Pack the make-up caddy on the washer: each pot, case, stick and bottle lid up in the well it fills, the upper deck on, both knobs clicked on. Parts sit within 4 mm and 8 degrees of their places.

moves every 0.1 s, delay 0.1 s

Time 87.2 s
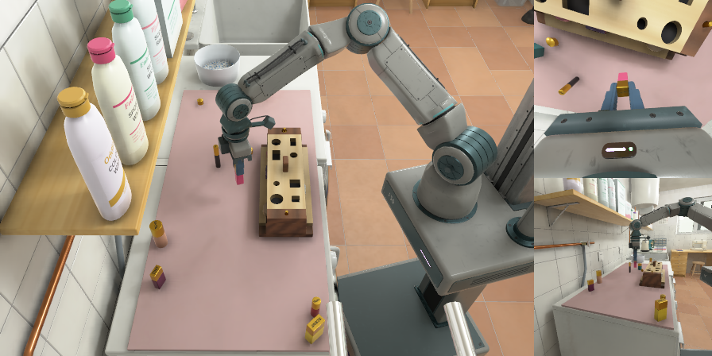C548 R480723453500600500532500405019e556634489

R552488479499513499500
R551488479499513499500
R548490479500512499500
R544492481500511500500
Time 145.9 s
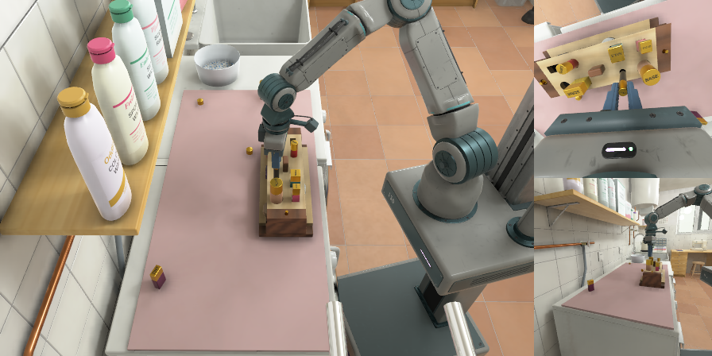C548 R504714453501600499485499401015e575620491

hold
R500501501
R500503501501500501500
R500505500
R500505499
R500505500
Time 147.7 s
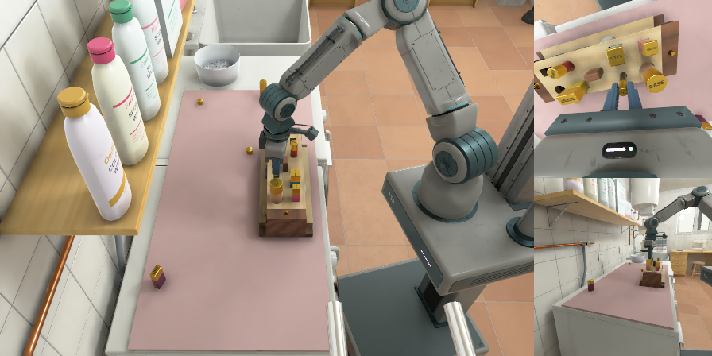C548 R504721453500600500485500401015e573622492

hold
hold
hold
R500495500
R499486500500501500500
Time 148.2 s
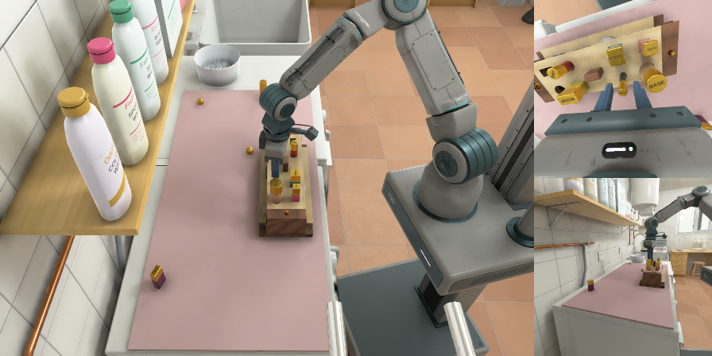C548 R504721453500600500485500401036e573622492

R495478497500503499500
R490474491500507499500
R484478485499511497500
R479486480499515496500
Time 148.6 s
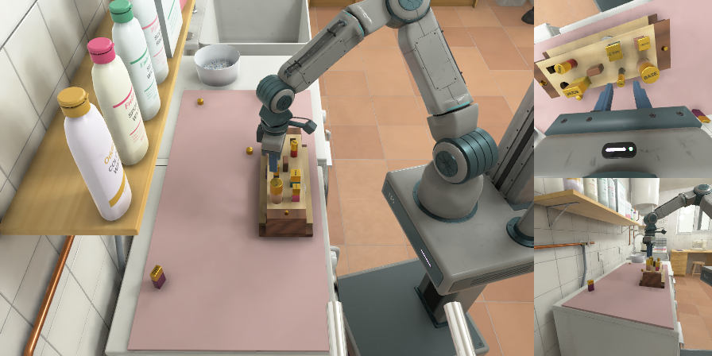C548 R502713451501600500480500402036e573620489

R476496478498518496500
R475502477498518496500
R476505477498518496500
R475507477498518496500
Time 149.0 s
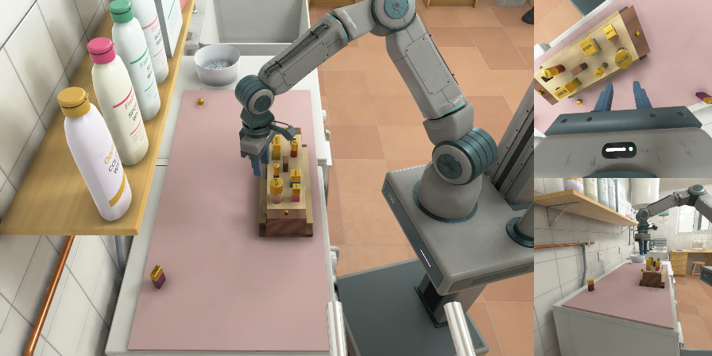C548 R493710443507600497458500409036e563622483

R475509476498518497500
R475509477498518497500
R475509477497518497500
R475509477497518497500
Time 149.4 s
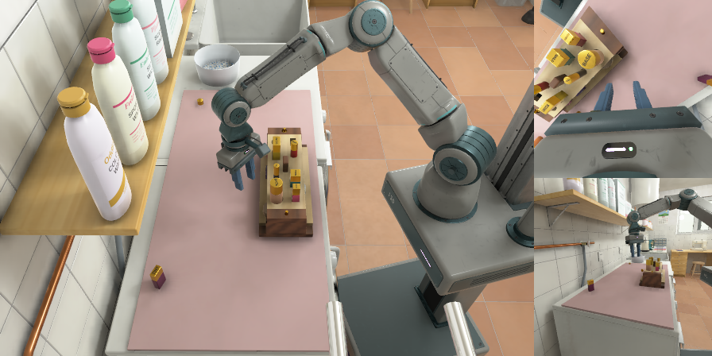C548 R483714433511599492436501423036e551629477

R475509476496518498500
R474508476496518498500
R474508477496518498500
R474509476496518498500
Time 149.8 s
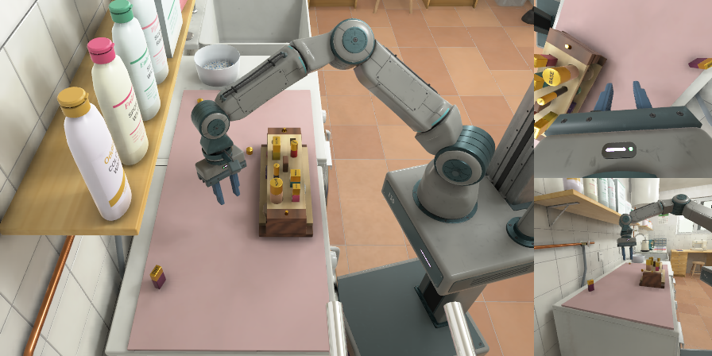C548 R473718423513598484419502442036e542636471

R474509476496518499500e482522488
R474509476496518499500e483522488
R474509477496518499500e484520485
R474509476496518499500
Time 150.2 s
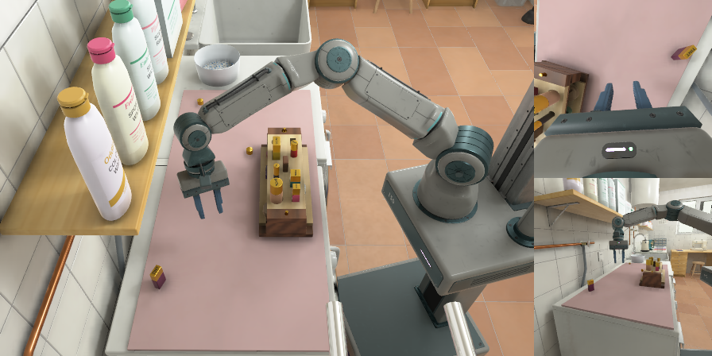C548 R462722414511597476406502465036e534645465

R474508476496518500500
R473508477496518500500
R473508477495518501500
R473509476495518501500
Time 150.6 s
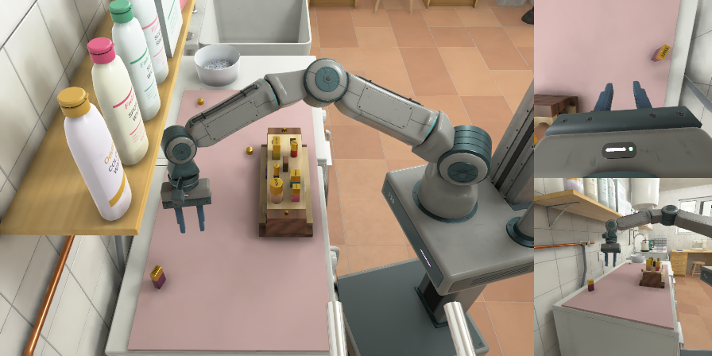C548 R451725404506595469401503490036e528653457

R473508477496518501500
R472508478496518501500
R473508478496518501500
R475508479496517502500
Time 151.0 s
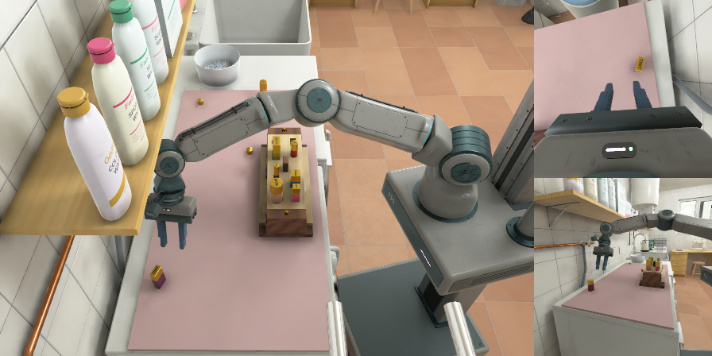C548 R440729395497593464401503515036e524660448

R479508482496514502500e494518485
R483507487497511502500e495517490
R488507492498507501500e497512491
R493507495499504501500e499506494
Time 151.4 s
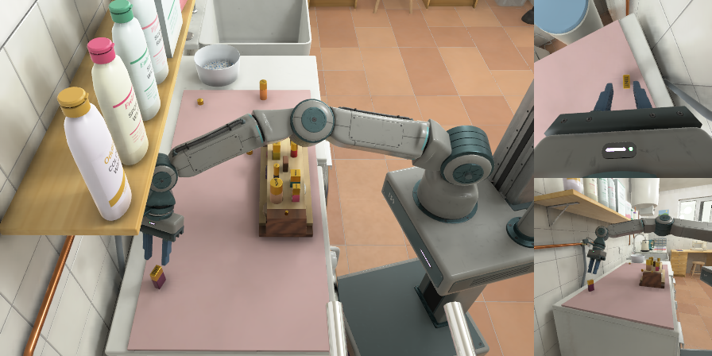C548 R432733387488591461406503535036e521668441

R498506497
R500504500
R500501501
hold
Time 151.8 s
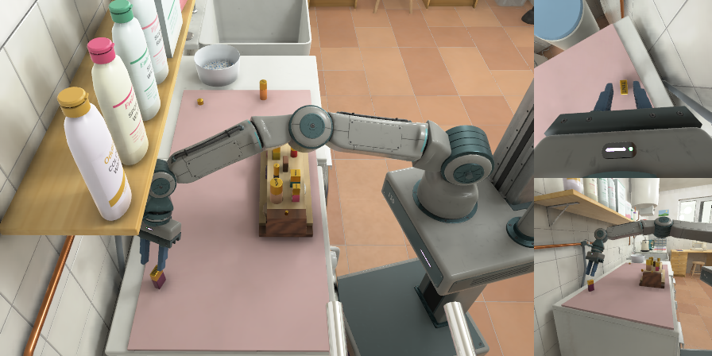C548 R430735386486591460408502539036e521670439

hold
R500506500
R500513500
R500520501
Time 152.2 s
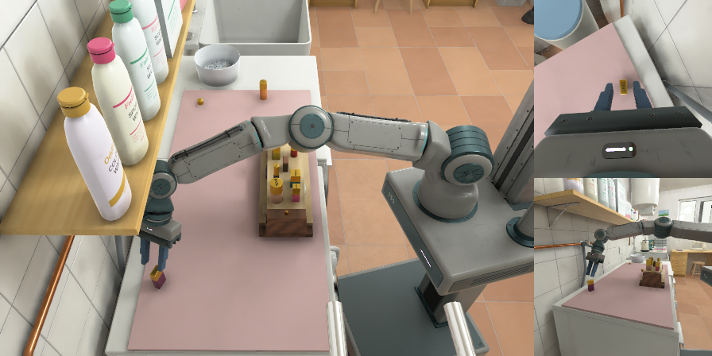C548 R430737386486591460408502539036e521670440

R500520501
R500518500
R500513500
R500507499
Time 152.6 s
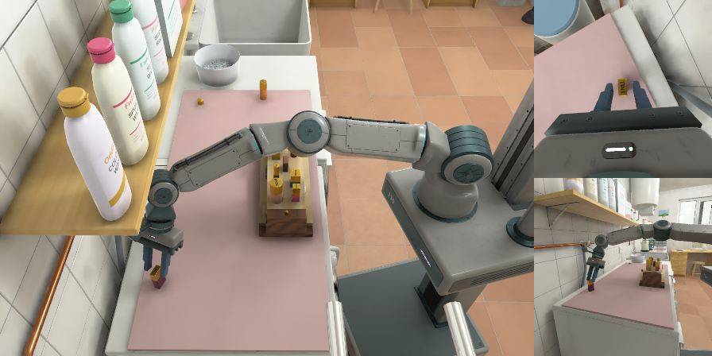C548 R430744386486591460408502539036e520674440

R500503500
R500501500
hold
hold
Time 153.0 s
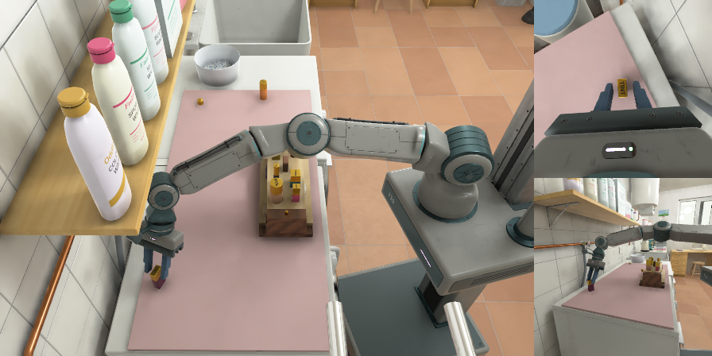C548 R430746386486591460408502539036e520675440

hold
R500500500500501500474
hold
hold
hold
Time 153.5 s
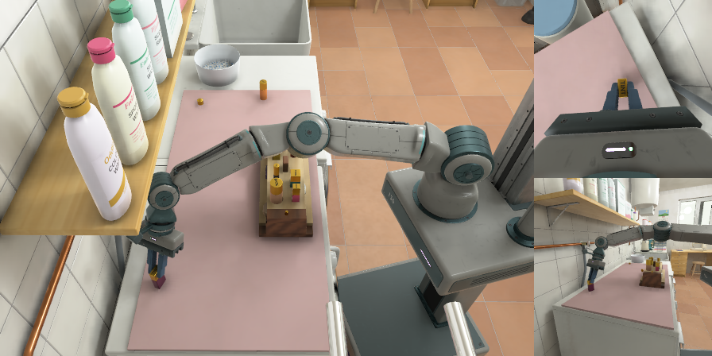C548 R430746386485591461408502539015e520675440

R501497500
R501491501500499500494
R504484506
R509478513500498500500
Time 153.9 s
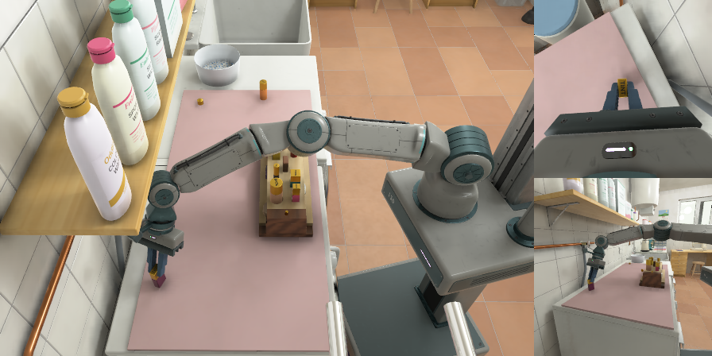C548 R430744386486591460408502539015e520674440

R518475524500497500500
R527476534500496500500
R533478541500496500500
R536480543500495499500
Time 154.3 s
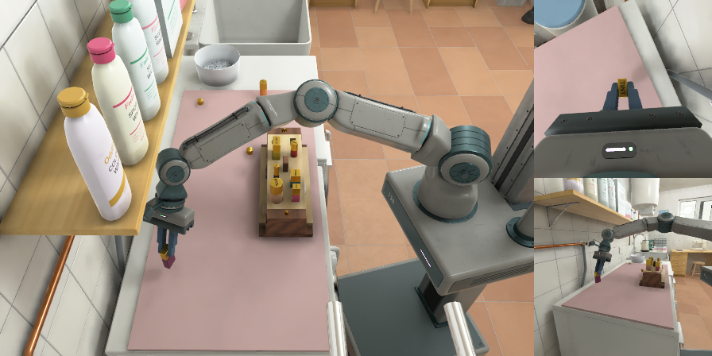C548 R438734397486591460406501535015e524662453

R536482543500495499500
R536483543500495499500
R536483544500495499500
R536482544500495499500
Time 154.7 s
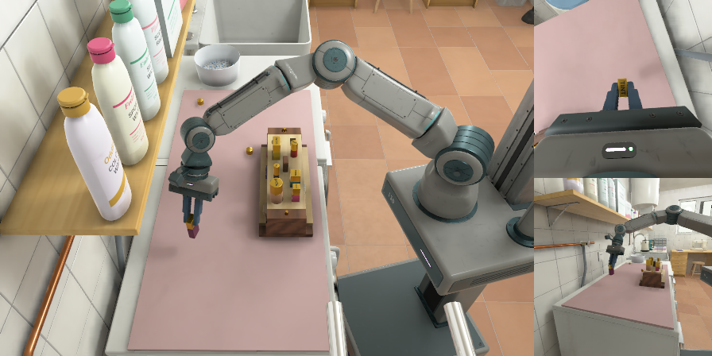C548 R452726414489591459404501529015e535649472

R536482543499495499500
R536483543499495499500
R536483544500495499500
R535483544500495500500
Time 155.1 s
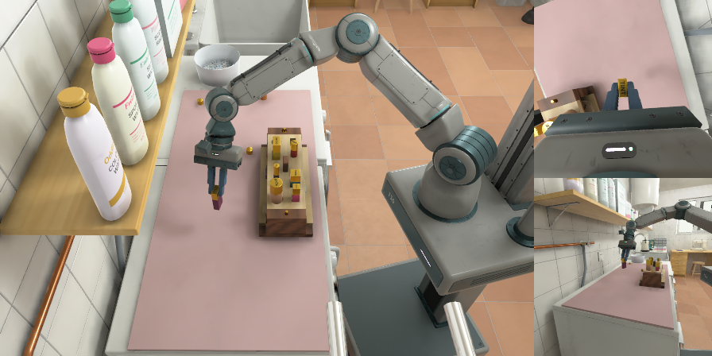C548 R467719432492590458402501522015e549641487

R535482543500495500500
R535482544500495499500
R536483544500495499500
R536484544500495499500
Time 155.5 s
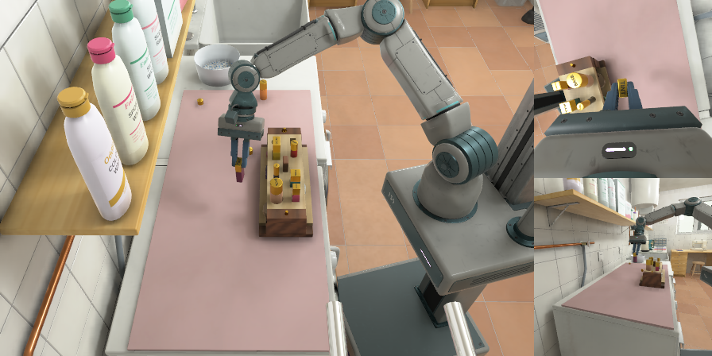C548 R481711450494590457401501515015e565635498

R536484544500495500500
R535485544500495500500e538497518
R536488544499495500500
R536491545499495499500
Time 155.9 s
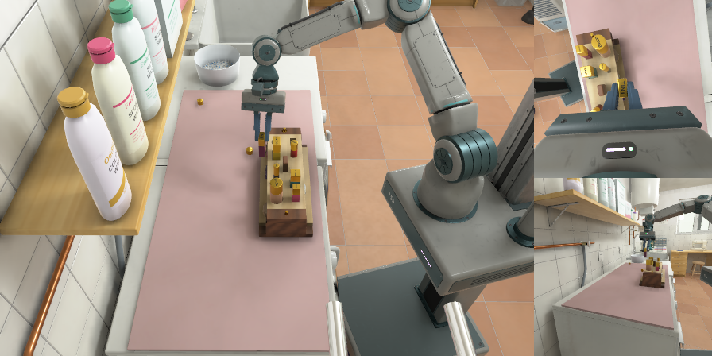C548 R495705468496590457400500509015e581631505

R536496545500495499500
R536502544500495499500
R533513540500496500500
R526525533500497500500
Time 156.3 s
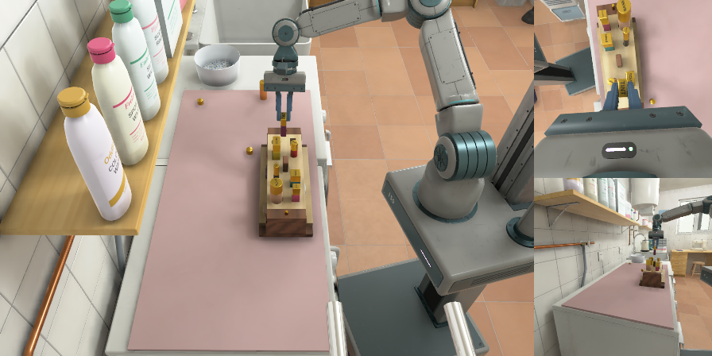C548 R510704486500590456400501502015e595632511

R517531521500497500500
R508530510
R503523504
R501516501
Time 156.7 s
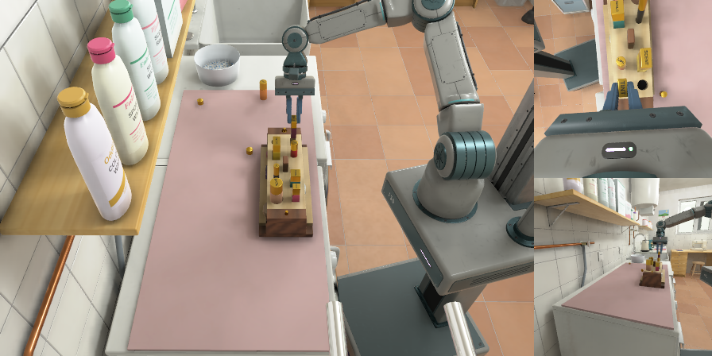C548 R516716494501590456400500499015e601637516

R500509500
R500505500
R500502500
hold
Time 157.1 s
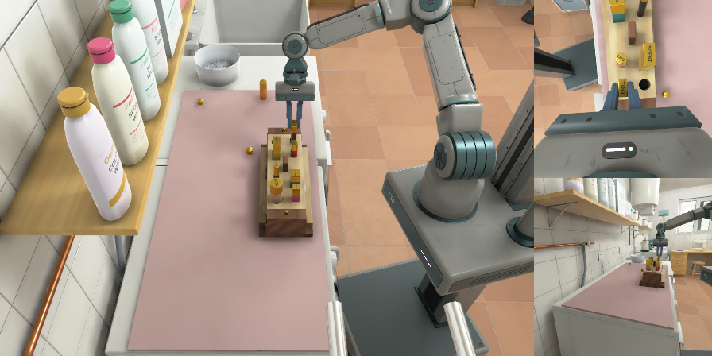C548 R516719494501590456400500499015e600639517

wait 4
R500501500
R500503500500501499500
R500505500
R500505500
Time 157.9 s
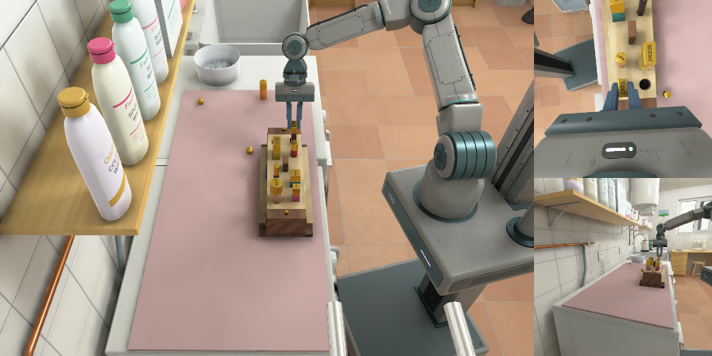C548 R516720494501590456400501500015e600639517

R500505500
R500505500e501505503
R500505500
R500506500
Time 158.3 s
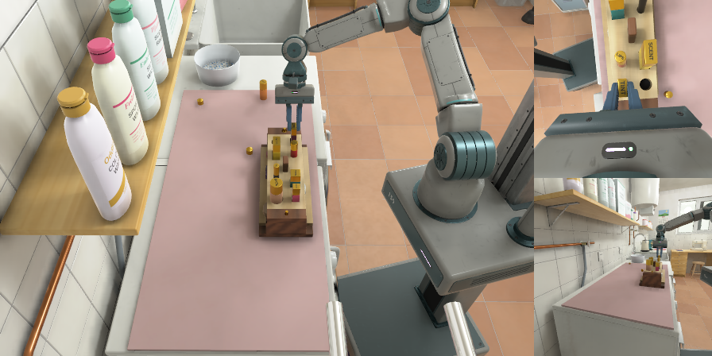C548 R516722494501590456400501500015e600640517

R500508500
R500500500
hold
hold
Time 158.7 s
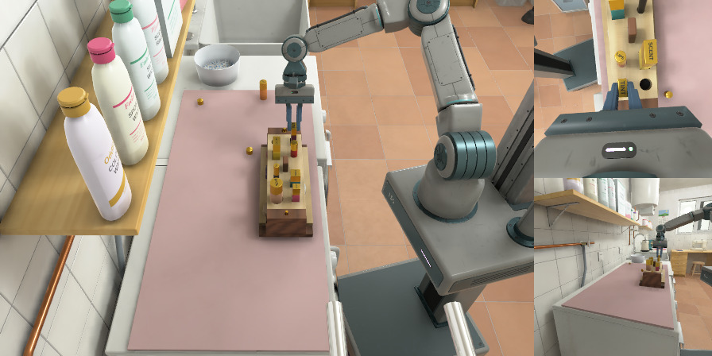C548 R516722494501590456400501500015e600641518

hold
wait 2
R500500500
R500501500
R500502500
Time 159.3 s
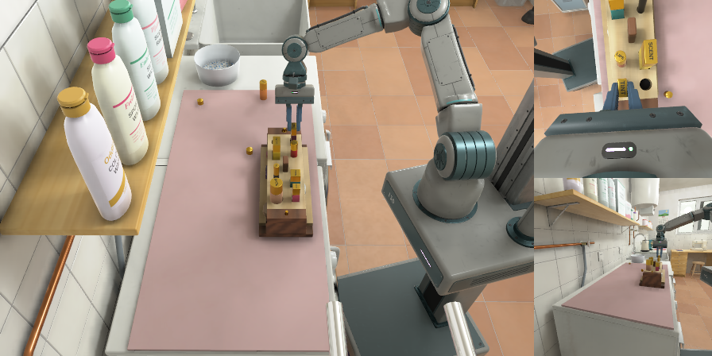C548 R516722494501590456400501500015e600641518

R500502500
R500502499
R500502499
R500503500
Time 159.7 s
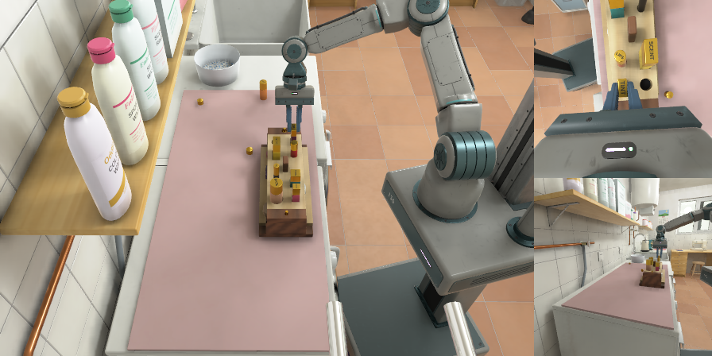C548 R516723494501590456400501500015e600641518

R500503500
R500502500
R500502500
R500502500
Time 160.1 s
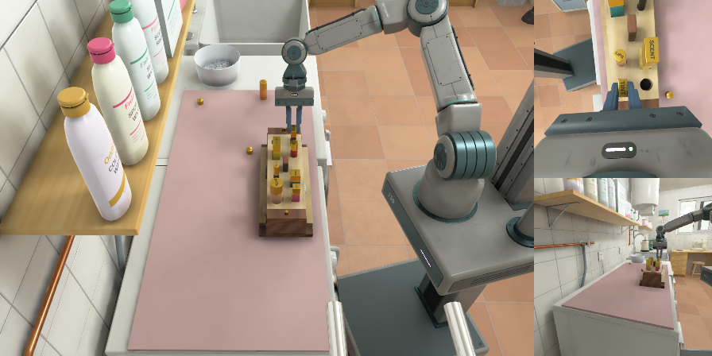C548 R516724494501590456400501500015e599642518

R500502500
R501502500
R501503500
R500503500
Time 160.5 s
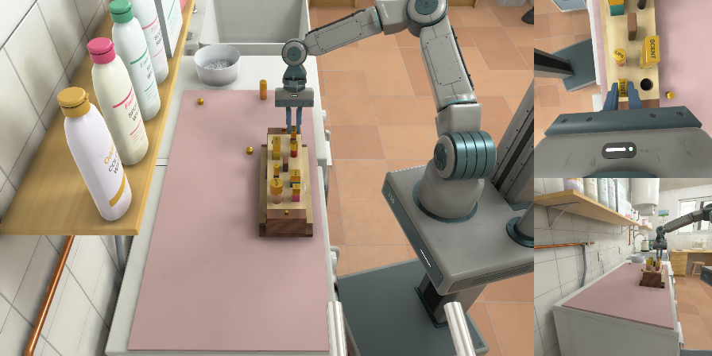C548 R516725494501590456400501500015e599642518

R500502500
R500502500
R500502500
R500502500
